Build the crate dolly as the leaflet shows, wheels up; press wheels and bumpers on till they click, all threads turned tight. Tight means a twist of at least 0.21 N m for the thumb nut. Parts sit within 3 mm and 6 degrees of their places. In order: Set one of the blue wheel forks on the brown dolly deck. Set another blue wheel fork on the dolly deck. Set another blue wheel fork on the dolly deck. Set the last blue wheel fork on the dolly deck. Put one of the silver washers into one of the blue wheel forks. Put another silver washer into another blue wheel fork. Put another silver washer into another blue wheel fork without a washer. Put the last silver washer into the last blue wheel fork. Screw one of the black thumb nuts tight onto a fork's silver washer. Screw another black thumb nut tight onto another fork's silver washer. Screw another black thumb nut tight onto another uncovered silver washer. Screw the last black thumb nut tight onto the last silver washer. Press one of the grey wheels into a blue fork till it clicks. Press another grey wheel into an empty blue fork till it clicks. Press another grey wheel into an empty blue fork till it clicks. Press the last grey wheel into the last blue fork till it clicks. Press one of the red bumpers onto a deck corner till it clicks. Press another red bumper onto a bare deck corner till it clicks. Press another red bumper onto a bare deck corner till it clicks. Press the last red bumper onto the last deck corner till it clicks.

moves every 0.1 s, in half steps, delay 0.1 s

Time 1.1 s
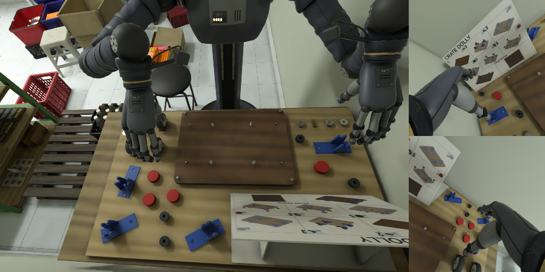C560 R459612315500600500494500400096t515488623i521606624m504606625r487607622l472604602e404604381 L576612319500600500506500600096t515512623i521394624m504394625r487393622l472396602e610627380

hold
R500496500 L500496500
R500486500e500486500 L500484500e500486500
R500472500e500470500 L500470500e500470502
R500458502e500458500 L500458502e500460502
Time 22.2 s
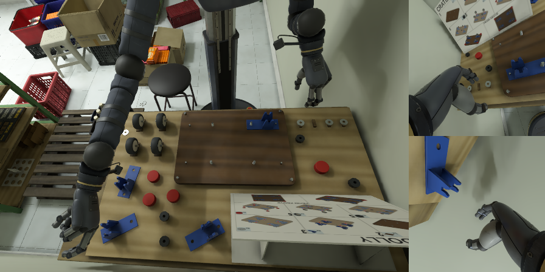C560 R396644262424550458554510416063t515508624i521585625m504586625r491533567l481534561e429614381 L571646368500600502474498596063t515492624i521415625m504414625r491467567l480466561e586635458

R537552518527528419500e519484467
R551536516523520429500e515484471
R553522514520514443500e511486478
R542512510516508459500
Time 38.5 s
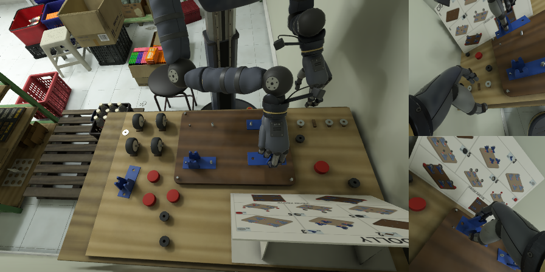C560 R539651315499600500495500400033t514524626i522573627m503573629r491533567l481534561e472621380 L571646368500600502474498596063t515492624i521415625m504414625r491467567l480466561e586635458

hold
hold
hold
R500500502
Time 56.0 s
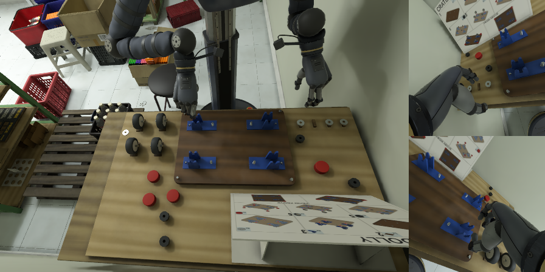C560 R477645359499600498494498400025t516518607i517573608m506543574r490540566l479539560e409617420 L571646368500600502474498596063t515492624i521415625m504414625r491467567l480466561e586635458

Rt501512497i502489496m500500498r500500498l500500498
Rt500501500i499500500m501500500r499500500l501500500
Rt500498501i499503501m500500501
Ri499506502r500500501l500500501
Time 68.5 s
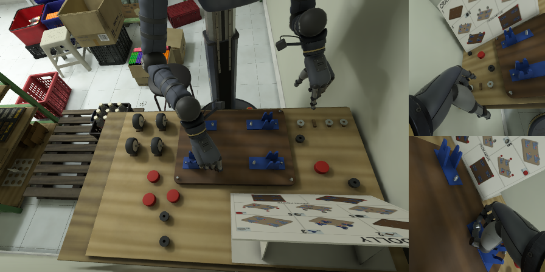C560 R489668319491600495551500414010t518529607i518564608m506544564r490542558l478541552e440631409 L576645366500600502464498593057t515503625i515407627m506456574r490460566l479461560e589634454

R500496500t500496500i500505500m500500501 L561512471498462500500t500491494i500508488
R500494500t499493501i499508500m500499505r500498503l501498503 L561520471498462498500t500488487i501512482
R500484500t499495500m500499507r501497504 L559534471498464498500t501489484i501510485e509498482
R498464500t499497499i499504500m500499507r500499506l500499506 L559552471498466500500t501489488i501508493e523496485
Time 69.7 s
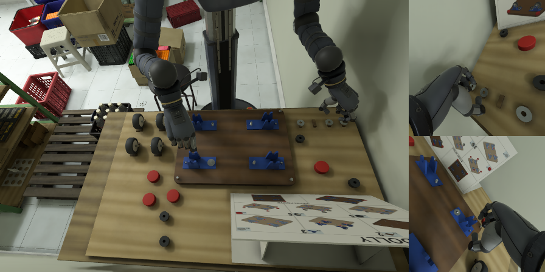C560 R469642331495600497529499404022t516521606i517573608m506543574r490540566l478539559e428629420 L599664355500600500426500567018t517477606i517432606m506456573r490460565l479461559e590634450

R410486552502532494500
R412492552502532494500 Li500498500
R418498548502530496500 Lt500501500
R430506541502526498500
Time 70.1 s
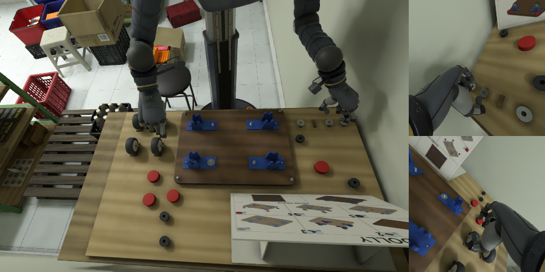C560 R447639343499600499503499400022t516521606i517573608m506543574r490540566l479539560e425627436 L599664355500600500426500567022t516479606i517427608m506456574r490460566l478461560e590634450

R451510528502518498500
R479506513 L500500500
hold
hold
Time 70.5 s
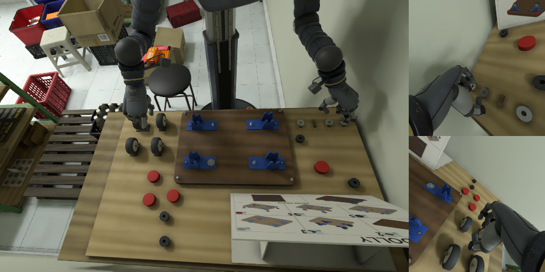C560 R441640347501600499494499400022t516521606i517573608m506543574r490540566l479539560e425626442 L598664355500600500426500567023t516479606i517427608m506456574r490460566l478461560e590634450

hold
hold
L498516500500498500500
L498534498
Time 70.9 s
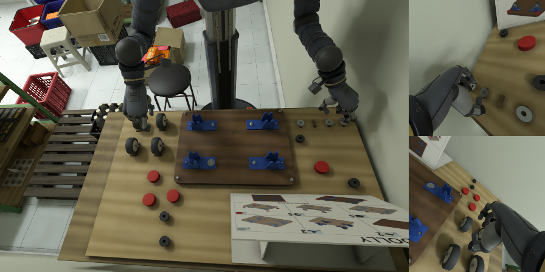C560 R441640347500600499495499400022t516521606i517573608m506543574r490540566l479539560e425626442 L598665355500600500425500566023t516479606i517427608m506456574r490460566l478461560e589634450

L500538498
L500532500498500500500
L500522502
L500512502
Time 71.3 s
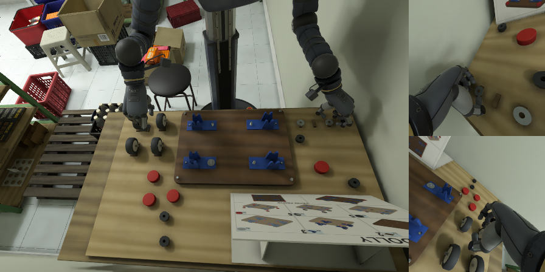C560 R441640347500600499495499400022t516521606i517573608m506543574r490540566l479539560e425626442 L598672355500600500425500566023t516479606i517427608m506456574r490460566l478461560e588634452

L500506500
hold
hold
hold
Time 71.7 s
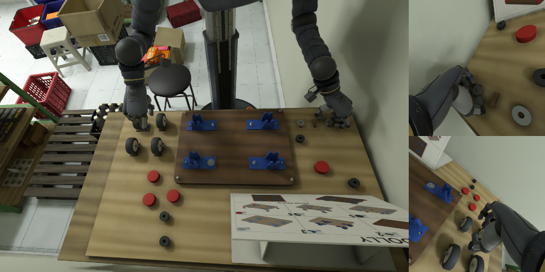C560 R441640347500600499495499400022t516521606i517573608m506543574r490540566l479539560e425626442 L598673355500600500425500566023t516479606i517427608m506456574r490460566l478461560e588634452

Lt501496500i501504500
Lt501495500i501505500
Li500505500
Li500505500
Lt500499500i500505500
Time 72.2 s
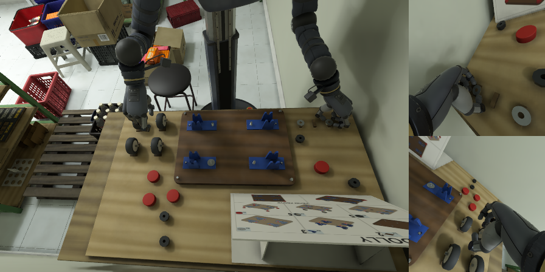C560 R441640347500600499495499400022t516521606i517573608m506543574r490540566l479539560e425626442 L598673355500600499425500566015t517474606i517433608m506456574r490460566l478461560e588634452

Lt500498500i501505500
Lt500497500i501505500
Li500503500
Lt500499499i500502499m500500499r500500499l500500499
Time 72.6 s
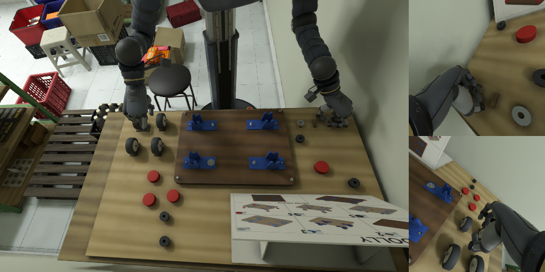C560 R441640347500600499495499400022t516521606i517573608m506543574r490540566l479539560e425626442 L598673355500600499425500566011t517473607i518437608m506456574r490460566l478461560e588634452

Lt500497498i500503497m500500497r500500497l501500497
Li501503498
Lt501496499i501505499m500500497r500500497l501499497
Lm500500497r500500497l501500497
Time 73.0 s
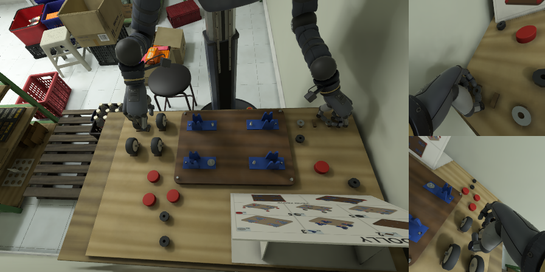C560 R441640347500600499495499400022t516521606i517573608m506543574r490540566l479539560e425626442 L598673355500600499425500566010t517471606i518437608m506456571r490460563l479461557e588634452

Lm500500497r500500497l500500498
Lm500500497r500500497l500500498
L500498500
L496472500t500497498m500500497r500499498l500499498
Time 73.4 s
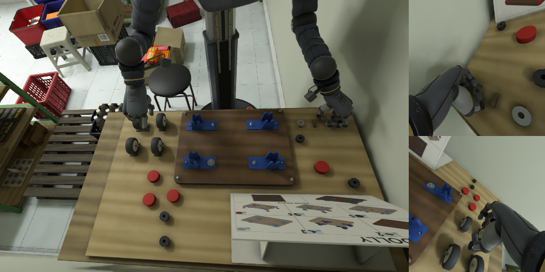C560 R441640347500600499495499400022t516521606i517573608m506543574r490540566l479539560e425626442 L598672355500600499425500566010t518471607i518437609m506456567r490460559l479460554e588634452

L486444501500504500500
L460432502500510500500e505498486
L434432501500516500500i501505497m500499499r499499499l500499499e519494479
L416442502502520500500e509496476
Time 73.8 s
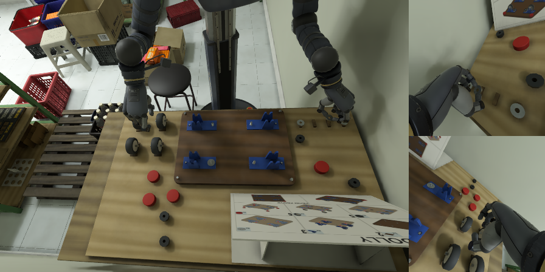C560 R441640347500600499495499400022t516521606i517573608m506543574r490540566l479539560e425626442 L592661355500600499429501570009t518471606i518437609m506456565r490459558l479460553e590634449

L404458502502524500500e491500476
L396468502500524502500e497498472
L394474503500526502500e493498470
L396482502500526500500e475500473
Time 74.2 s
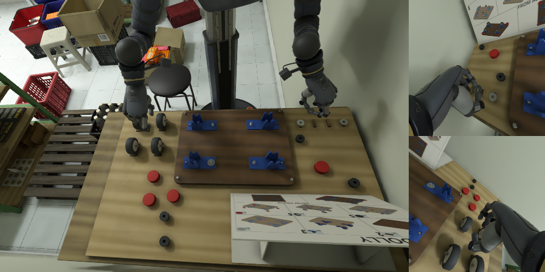C560 R441640347500600499495499400022t516521606i517573608m506543574r490540566l479539560e425626442 L568651355500600500444500583010t518470606i518437609m506455564r490459558l478459552e588634443

L394486503500526500500e461502476
L392490503500526502500e457502478
L392494503500526502500e455502478
L394498503500526500500e455500478
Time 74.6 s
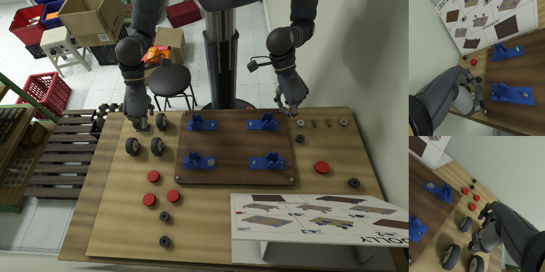C560 R441640347500600499495499400022t516521606i517573608m506543574r490540566l479539560e425626442 L544649356500600500462500592010t518470606i518437609m506455564r490459558l478459552e579634438

L394502503500526500500e455498478
L392504503500526502500e459496476
L392508503500526502500e476488459
L394512503500526502500e495480440
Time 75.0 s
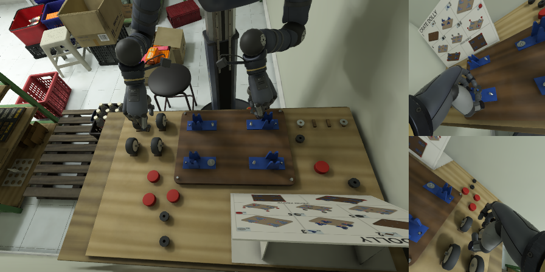C560 R441640347500600499495499400022t516521606i517573608m506543574r490540566l479539560e425626442 L523649356500600500479500598010t518470606i518437609m506455564r490459558l478459552e571633431

R500500500 L396520502500526500500e499474430
L400530502500524502500e493470428
L408538504502522502500e491468434
L430546503502518502500t499499499i501506496r500499500e494470446
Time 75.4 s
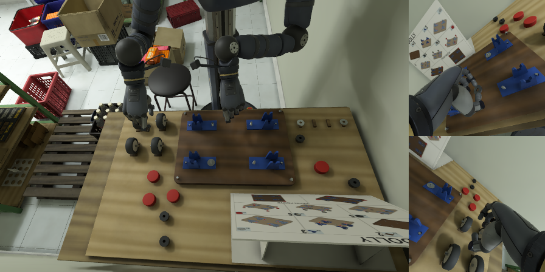C560 R441640347500600499495499400022t516521606i517573608m506543574r490540566l479539560e425626442 L498656357500600500500500600010t518470606i518437609m506455564r490459558l478459552e569626415

L456548502500512502500e500476460
L480532501e503488480
hold
hold
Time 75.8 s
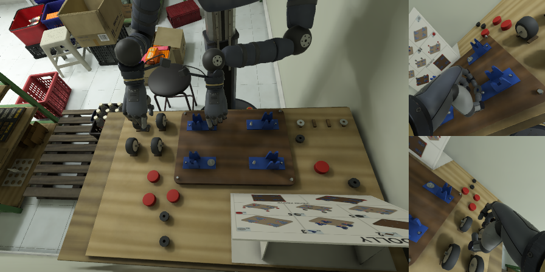C560 R441640347500600499495499400022t516521606i517573608m506543574r490540566l479539560e425626442 L491663357500600500505500600010t518471606i518437608m506455564r490458558l478459552e569623410

hold
hold
L502502500e506496494
L504504502e510494490
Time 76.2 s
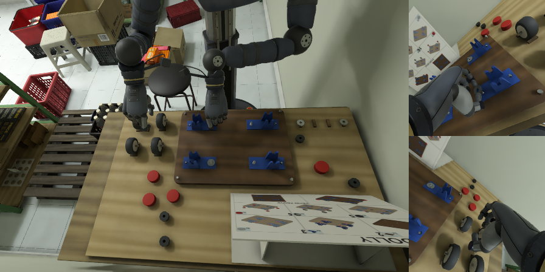C560 R441640347500600499495499400022t516521606i517573608m506543574r490540566l479539560e425626442 L492663357500600500505500600010t518471606i518437608m506455564r490458558l478459552e570623410

L504508502e508494492
L502510500e504496496
L500510500e502498496
L500510500e502498496
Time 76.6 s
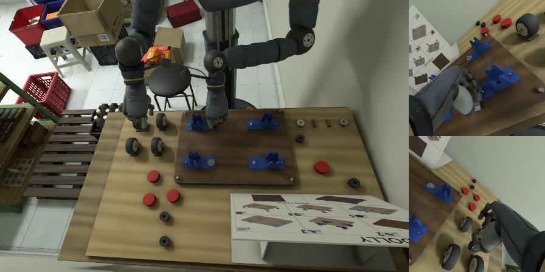C560 R441640347500600499495499400022t516521606i517573608m506543574r490540566l479539560e425626442 L492665357500600500505500600010t518471606i518437608m506455564r490458558l478459552e571622408

L502512500e502498496
L502512500e502498496
L500510500e502498496
L500510500e502496496
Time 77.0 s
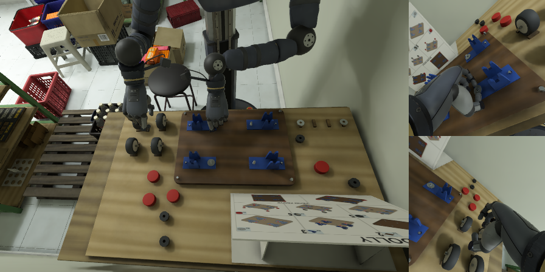C560 R441640347500600499495499400022t516521606i517573608m506543574r490540566l479539560e425626442 L492667357500600500505500600010t518471606i518437608m506455564r490458558l478459552e571621408

L500510500
hold
hold
Lt499498499
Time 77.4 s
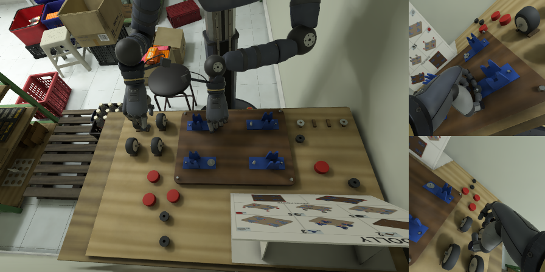C560 R441640347500600499495499400022t516521606i517573608m506543574r490540566l479539560e425626442 L492669357499600500505500600010t518471607i518437608m506455564r490458558l478459552e571621407

L500500500t499499499i500502499
L500498500t500501500i500499500
L500496500t500502500i500498500
L500494500t500504500i500497500
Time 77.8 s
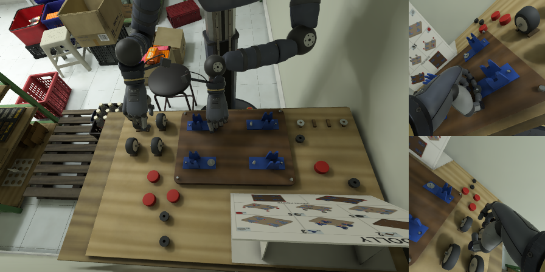C560 R441640347500600499495499400022t516521606i517573608m506543574r490540566l479539560e425626442 L492668357500600500505500600012t518472607i518436608m506455564r490458558l478459552e571621407

L502492500t499507500i499493500m500501502r500501502l500501501
L500482500t499506500i499492500m500501505r500502503l500500503
L500470500m500500506r501503504l500501503
L500460500m500500506r500502503e505482476
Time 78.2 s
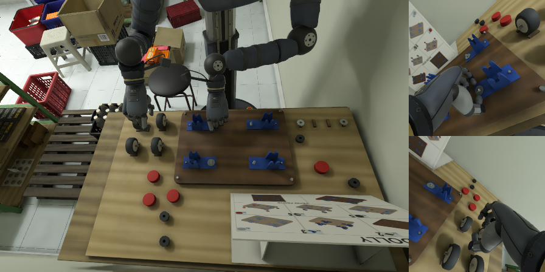C560 R441640347500600499495499400022t516521606i517573608m506543574r490540566l479539560e425626442 L492664357500600500505500600022t517479607i517428608m506456569r490460561l478459554e571621407

L500458500m500500505r500500502l500500502e508472464
L500474500r500500502l500500502e505480476
L500492502r500500502
Lr500500502l500500502
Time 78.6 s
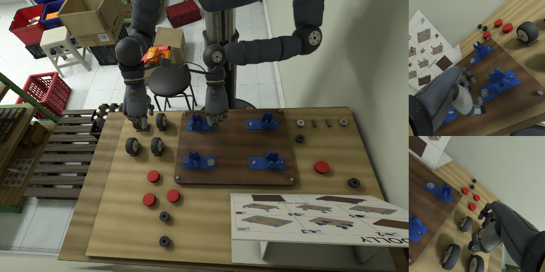C560 R441640347500600499495499400022t516521606i517573608m506543574r490540566l479539560e425626442 L492659357499600500505500600023t517479607i517427608m506456574r490461563l478460557e573617402

hold
Lr500499502l501501502
L502498498502502500500l501501502
L506498498504504498500l501501501e502502504
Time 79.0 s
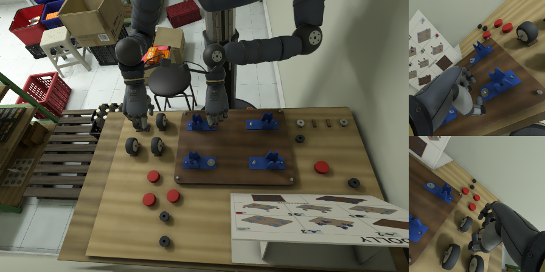C560 R441640347500600499495499400022t516521606i517573608m506543574r490540566l479539560e425626442 L492658358500600501506499600023t517479607i517427608m506456574r490460566l478461559e573617402

L510496498506504498500e504508508
L516494499510508500500e509510512
L524490499514512499500e513512515
L530488497516514499500e513514521
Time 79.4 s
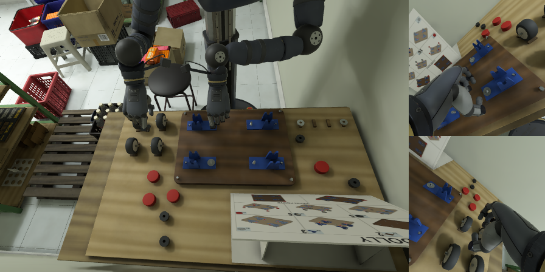C560 R441640347500600499495499400022t516521606i517573608m506543574r490540566l479539560e425626442 L495657357501600506510493599023t517479607i517427608m506456574r490460566l479461559e575619404

L538486494516518499500e515518525
L546484492516522501500e519520527
L556484492514526503500e521520531
L566482489512528505500e524520535
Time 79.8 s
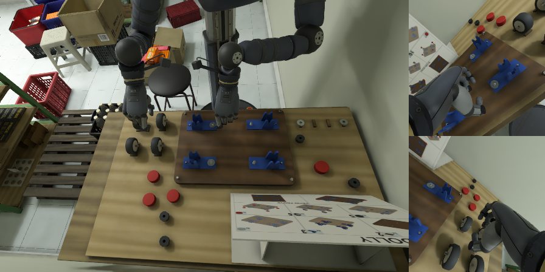C560 R441640347500600499495500400022t516521606i517573608m506543574r490540566l479539560e425626442 L506654356502598520528481594023t517479607i517427608m506456574r490460566l479461559e579623410

L574482489508530506500e524520537
L584484490504530506500e524518541
L592486492500530508500e526518543
L596486492496532508500e526516543
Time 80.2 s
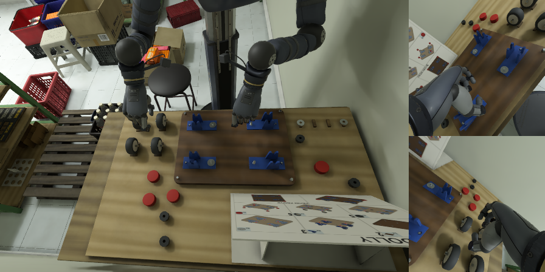C560 R441640347500600499495499400022t516521606i517573608m506543574r490540566l479539560e425626442 L524650354501597523549479585023t517479607i517427608m506456574r490460566l479461559e584627419

L602486494492532506500e526514543
L604488498486530505500e524512543
L602490502484528503500e524512543
L598490504482526501500e522508539
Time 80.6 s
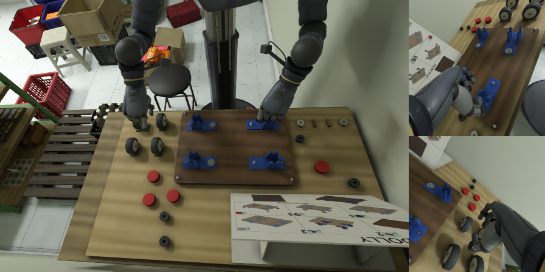C560 R441640347500600500495500400022t516521606i517573608m506543574r490540566l479539560e425626442 L547647353501599514568489573023t517479607i517427608m506456574r490460566l479461559e590630429

L592488506482522499500e520506537
L584490508482520497500e517504533
L572490509482516497500e517502529
L560492509486514497500e513502523
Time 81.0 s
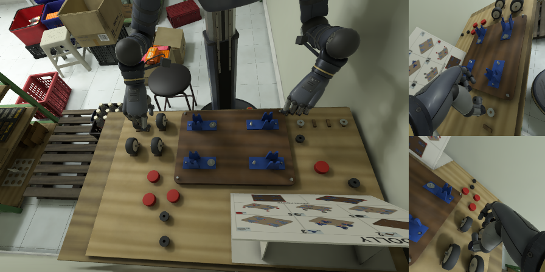C560 R441640347500600499495499400022t516521606i517573608m506543574r490540566l479539560e425626442 L564645354503600501577497563023t517479607i517427608m506456574r490460566l479461559e594631437

L548492508488510497500e509500518
L534496505492508496500e507500512
L518498503496504496500
hold
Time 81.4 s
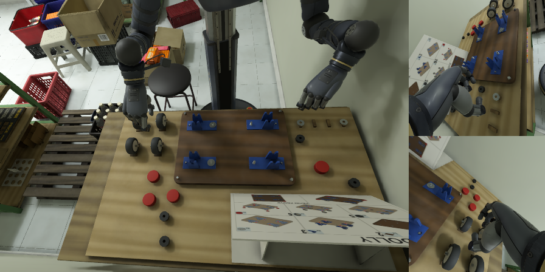C560 R441640347500600499495499400022t516521606i517573608m506543574r490540566l479539560e425626442 L573644355505600492582500558023t517479607i517427608m506456574r490460566l479461559e596631440

hold
hold
L500538500
L500576498
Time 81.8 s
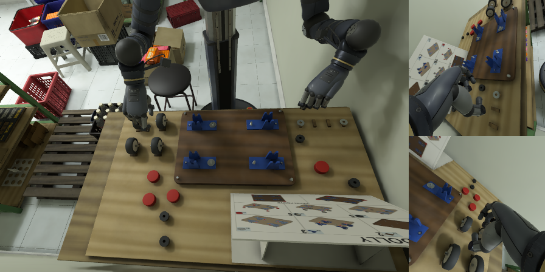C560 R441640347500600499495499400022t516521606i517573608m506543574r490540566l479539560e425626442 L573647355506599492582500558023t517479607i517427608m506456574r490460566l479461559e595631441

L500590500
L498584500e483508527
L498552502e487506515
L500516500e494502504
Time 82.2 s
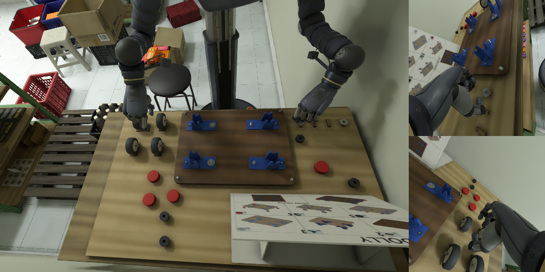C560 R441640347500600499495499400022t516521606i517573608m506543574r490540566l479539560e425626442 L573664355506600492582500558023t517479607i517427608m506456574r490460566l479461559e593633447

hold
hold
L500516500
L502534500500502502500
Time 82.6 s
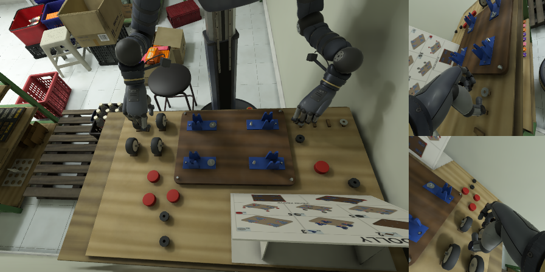C560 R441640347500600499495499400022t516521606i517573608m506543574r490540566l479539560e425626442 L573665355506599492582500558023t517479607i517427608m506456574r490460566l479461559e592633447

L500538500
L500532500
L500522500
L500512500
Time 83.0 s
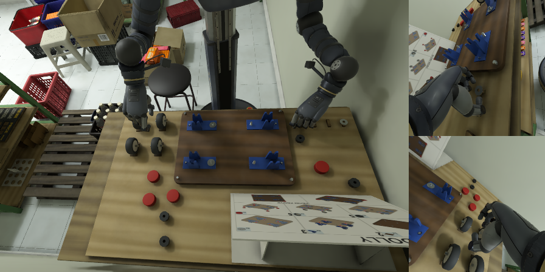C560 R441640347500600499495499400022t516521606i517573608m506543574r490540566l479539560e425626442 L573672355505600492582500557023t517479607i517427608m506456574r490460566l479461559e592633448

hold
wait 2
Lt500495500i500505500
hold
Li500505500
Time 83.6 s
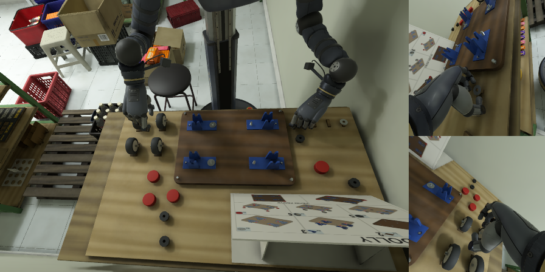C560 R441640347500600499495499400022t516521606i517573608m506543574r490540566l479539560e425626442 L573672355505600492582500557019t517477607i517430608m506456574r490460566l479461559e592633448

Li501505500
Lt501499500i501505500
Lt501498500i501505500
Lt500497500i500505500
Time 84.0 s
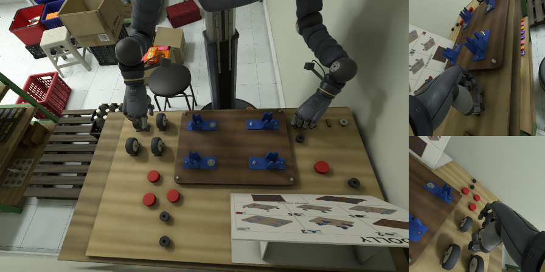C560 R441640347500600499495499400022t516521606i517573608m506543574r490540566l479539560e425626442 L573672355505600492582500557013t517474607i518436608m506456574r490460566l479461559e592633448

Li500503500
Lt500499499i500502499
Lt501497498i501503498m500500497r500500497l500500497
Ll501500497
